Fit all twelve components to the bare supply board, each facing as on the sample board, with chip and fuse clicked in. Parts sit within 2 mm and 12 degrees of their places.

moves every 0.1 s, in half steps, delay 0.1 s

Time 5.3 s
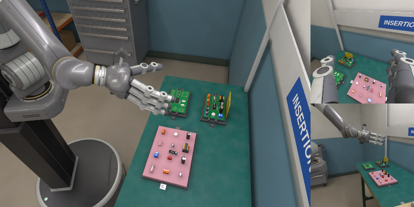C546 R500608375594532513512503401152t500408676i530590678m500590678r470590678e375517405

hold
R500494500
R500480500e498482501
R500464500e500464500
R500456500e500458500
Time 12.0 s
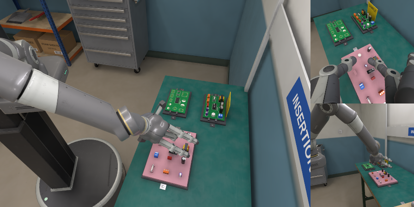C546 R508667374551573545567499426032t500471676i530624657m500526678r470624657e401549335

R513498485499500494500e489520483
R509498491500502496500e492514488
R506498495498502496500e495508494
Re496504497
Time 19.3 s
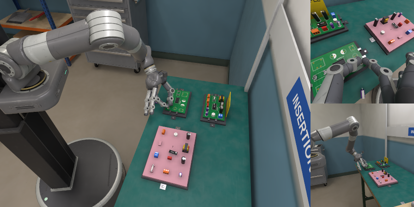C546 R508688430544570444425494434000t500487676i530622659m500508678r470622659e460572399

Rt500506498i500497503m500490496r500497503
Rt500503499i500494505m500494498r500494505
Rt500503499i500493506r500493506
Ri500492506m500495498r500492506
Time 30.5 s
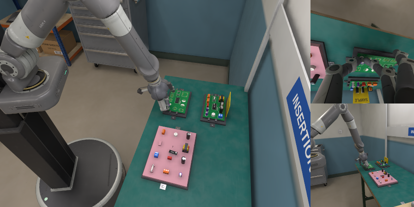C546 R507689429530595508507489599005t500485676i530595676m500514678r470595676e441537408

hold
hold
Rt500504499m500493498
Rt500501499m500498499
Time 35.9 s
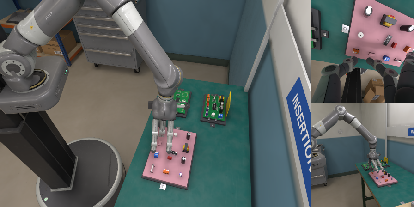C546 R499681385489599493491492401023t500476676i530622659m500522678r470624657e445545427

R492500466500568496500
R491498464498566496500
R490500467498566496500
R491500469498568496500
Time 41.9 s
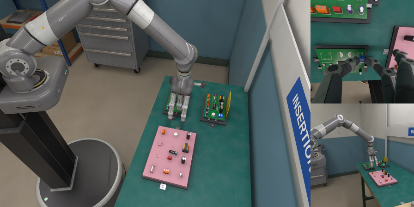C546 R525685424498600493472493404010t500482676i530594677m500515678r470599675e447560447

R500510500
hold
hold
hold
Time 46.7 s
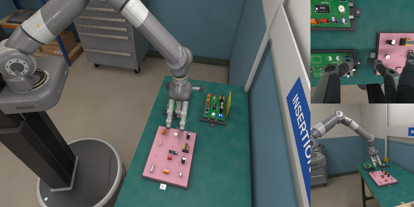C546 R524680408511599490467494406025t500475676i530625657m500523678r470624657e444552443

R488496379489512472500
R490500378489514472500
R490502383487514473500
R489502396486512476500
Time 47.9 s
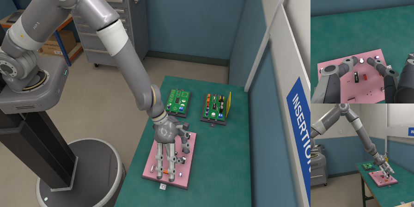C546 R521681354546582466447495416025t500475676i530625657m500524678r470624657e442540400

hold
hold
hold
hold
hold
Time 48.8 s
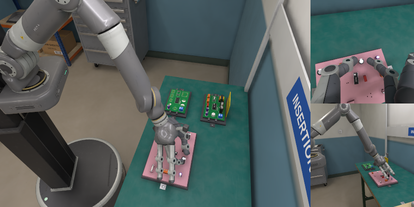C546 R521684353546582466446495416025t500475676i530625657m500524678r470624657e443541399

R498520501
R500514500
R500508500
hold
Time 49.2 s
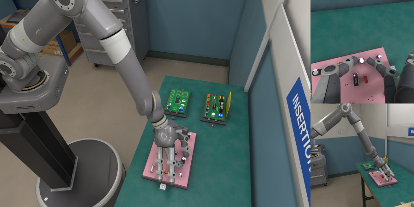C546 R521687353546582466447495416025t500475676i530625657m500524678r470624657e445544397

hold
Rt500504500m500495500
Rt500505500m500494500
hold
Rt500505500m500494500
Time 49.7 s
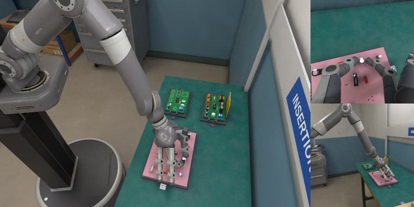C546 R521688353546582466447495416018t500478676i530625657m500519678r470624657e445544396

Rt500505500m500494500
Rt500501500m500497499
Rt500505498i500498502m500492496r500497503
Rt500508496i500494505m500486493r500493506
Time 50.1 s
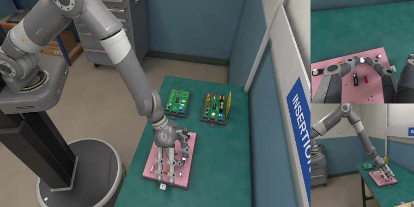C546 R521687353546582466446495416014t500480676i530625657m500517679r470624657e445544396

Rt500509496i500491508m500485494r500493506
R500496500t500510496i500492507r500492506
R500490500i500492506r500492506
R500476504500498500500i500492506r500492506
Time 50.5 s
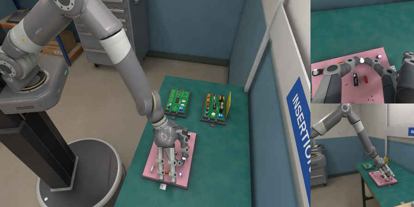C546 R521687353546582466446495416012t500480676i530616664m500516678r470616664e445544396

R500464513500494500500r500492505
R501458535500480500500i500498501r500492505
R506458557500466500500
R506470577500454500500r500493504
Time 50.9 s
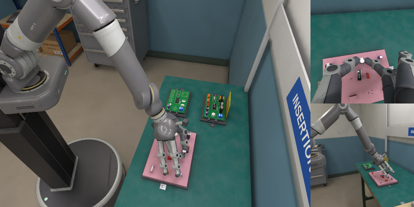C546 R521679359550582471456495410012t500480676i530608670m500516678r470606671e441538397

R507484597500442500500i500497502r500494503
R509492605500436500500i500495503
R511496608503434501500r500496502
R511498610503434501500i500498501r500496502
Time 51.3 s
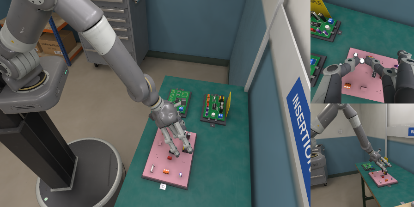C546 R522676381557582494498494400012t500480676i530605672m500516678r470600674e433534386

R511500610502434499500i500498501
R513500609502434499500
R513502609503434501500
R515506608503434501500i500498501r500498500
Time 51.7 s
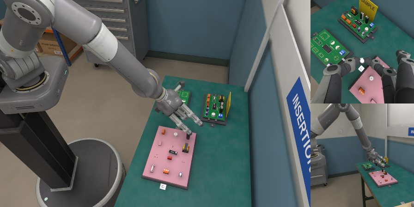C546 R525676406553582522547493412012t500480676i530602673m500516678r470597676e432538373

R514510602504438500500
R511520586504448500500
R508530567502460499500
R506536544502474499500i500498501
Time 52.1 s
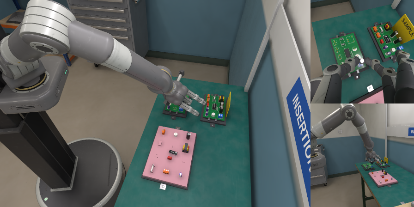C546 R527679427538582543579495439012t500480676i530601674m500516678r470594676e437552363

R503532521503488501500
R501522506
R499510503
R498504501
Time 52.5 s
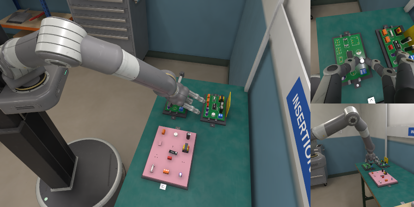C546 R528685432534582546584495447012t500480676i530599675m500516678r470594676e442561362

hold
hold
hold
hold
R500502500501496497500
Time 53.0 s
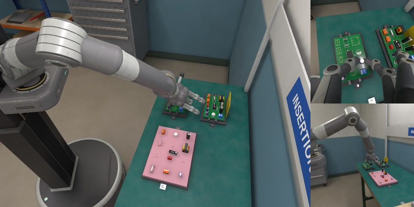C546 R527685432534582546584495446012t500480676i530599675m500516678r470594676e442561362

R500502500500494496500
R500502500500496496500
R498504501
R500506500
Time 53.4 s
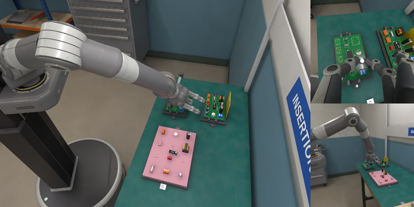C546 R527685432535581548586493449012t500480676i530599675m500516678r470595676e442563360

R500506500
R500506500
R500508500
R500508500
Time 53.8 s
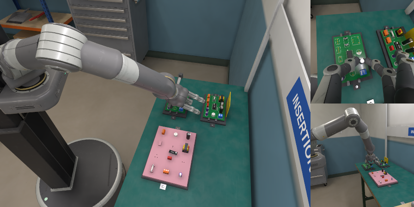C546 R527686432535581548586493449012t500481675i530599675m500516678r470595676e442564360

hold
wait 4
R500504500
R500500500
R498496501
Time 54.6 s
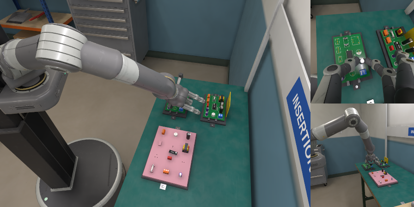C546 R528686432535581548586493449012t500481675i530599675m500516678r470595676e442564360

R498494501
R500494500
hold
hold
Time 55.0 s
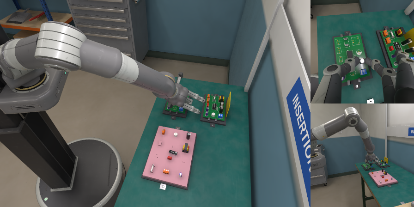C546 R527685432535581548586493449012t500481675i530599675m500516678r470595676e442563360

hold
hold
R498502501496500493500
R498502501492500488500
R499502503494500492500
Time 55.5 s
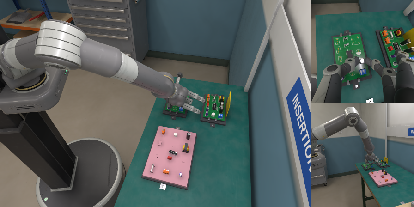C546 R527686432538580546585489449012t500481675i530599675m500516678r470595676e442562360

R500504500
R500506500
R500506500
R500508500
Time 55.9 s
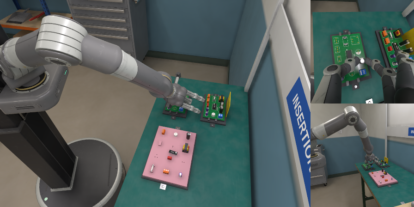C546 R527686432540580545585486449012t500481675i530599675m500516678r470595676e442560362

R500510500
R500510500500500500500
hold
hold
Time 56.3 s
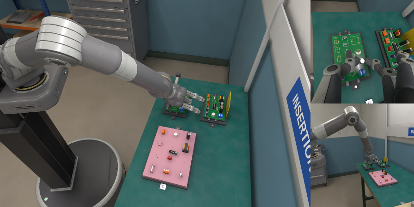C546 R527686432540580545585486449012t500481675i530599675m500516678r470595676e442561362

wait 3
R500504500
R500500500
R501498502
R501494502
hold
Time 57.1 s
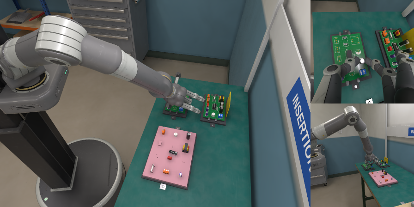C546 R527686432540580545585486449012t500481675i530599675m500516678r470595676e442560362

hold
hold
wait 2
R498500501502504504500
R498502501504506507500
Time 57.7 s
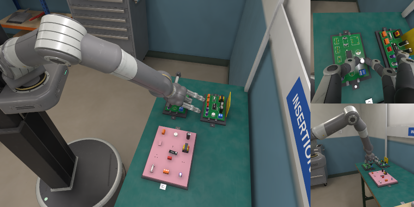C546 R527685432540580545585486449012t500481675i530599675m500516678r470595676e442560363

R501502502503504505500
R500504500
R500504500
R500506500
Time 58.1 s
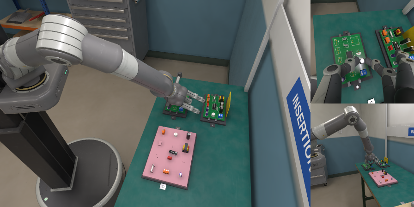C546 R527686432538581545584490447012t500481675i530599675m500516678r470595676e442560363

R500508500
R499510498
hold
hold
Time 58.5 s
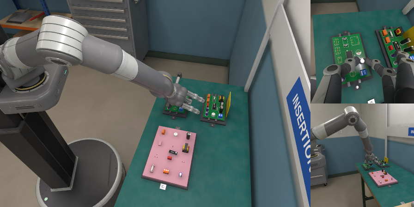C546 R527686432539581545584490447012t500481675i530599675m500516678r470595676e443561363

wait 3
R500504500
R500500500
R500498500
R500494500
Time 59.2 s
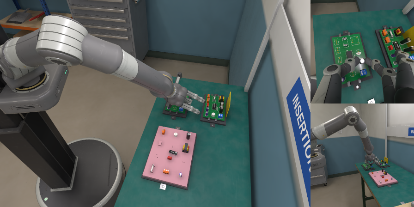C546 R527686432538581545584490447012t500481675i530599675m500516678r470595676e442560363

hold
hold
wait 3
R499500498
R498502496499500498500
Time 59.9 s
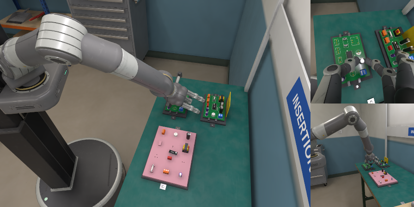C546 R527685432538581545584490447012t500481675i530599675m500516678r470595676e442560363

R497504499
hold
R500504500
R500506500
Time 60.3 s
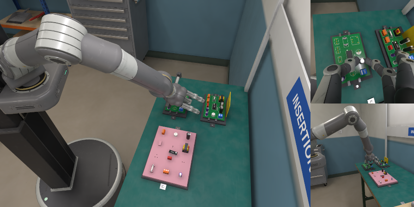C546 R527686432539581545584489447012t500481675i530599675m500516678r470595676e442560363

R500508500
R500510500
hold
hold
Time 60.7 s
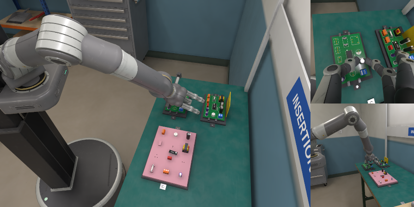C546 R527686432539580545584489447012t500481675i530599675m500516678r470595676e442560363

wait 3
R500506500
R500500500
R500498500
R500494500
hold
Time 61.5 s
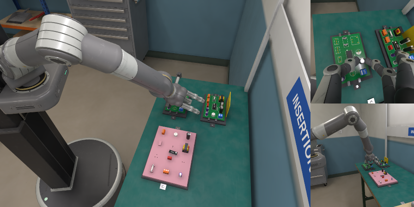C546 R527686432539581545584489447012t500481675i530599675m500516678r470595676e442560363

hold
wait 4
R499502503
R499504503501502502500
R500504500
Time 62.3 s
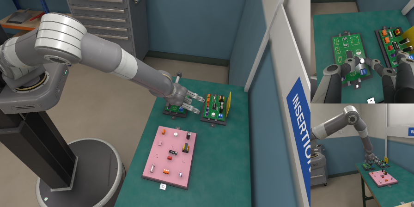C546 R527686432539581545584489447012t500481675i530599675m500516678r470595676e442559363

R499504498500500500500
R499504498
R500506500
R500506500
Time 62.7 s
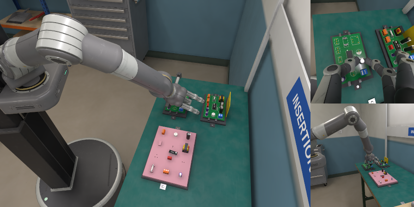C546 R527686432539581545584490446012t500481675i530599675m500516678r470595676e443560363

R500504500
hold
hold
Rt500505499m500492498
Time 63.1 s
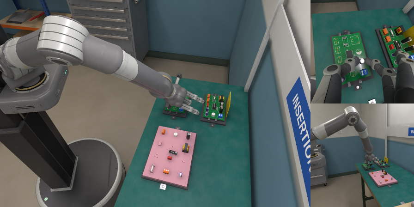C546 R527687432539581545584490446012t500481675i530599675m500516678r470595676e443561363

Rt500499500m500499500
Rt500498500m500501500
Rt500497500m500502500
Rt500496500m500503500
Ri500502499m500504500r500502499
